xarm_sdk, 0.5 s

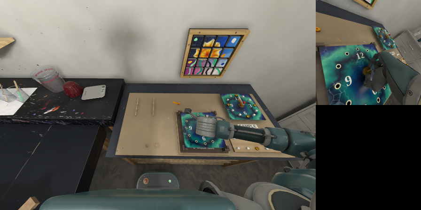R 380 -261 859, 1 1 -100, 64 -77 0, 11, tips 14 28 107, 19 64 108, 7 45 63, -10 43 56, -22 42 51. Base. Head 0 54. Camera 125 -4 1441, 59 0 -81, 0 -100 0
arm.set_servo_cartesian([379.9, -260.5, 859.4, -179.9, -0.5, 40.1])
arm.set_gripper_position(99)
arm.move_thumb(14.2, 28.4, 106.9)
arm.move_index(18.6, 64.5, 107.9)
arm.move_middle(6.5, 44.7, 63.3)
arm.move_ring(-10.2, 43.1, 55.9)
arm.move_little(-22.1, 41.6, 51.1)
base.move(0.0, 0.0, 0.0)
head.move(0.1, 54.0)

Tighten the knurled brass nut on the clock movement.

arm.set_servo_cartesian([379.9, -260.7, 859.4, -179.8, -0.5, 40.0])
arm.set_gripper_position(0)
arm.move_thumb(20.3, 43.4, 100.1)
arm.move_index(20.2, 49.2, 100.7)
arm.move_middle(6.5, 44.4, 63.2)
arm.move_ring(-10.3, 43.3, 55.5)
arm.move_little(-21.7, 41.4, 51.4)
base.move(-0.1, -0.1, 0.0)
head.move(0.1, 53.9)
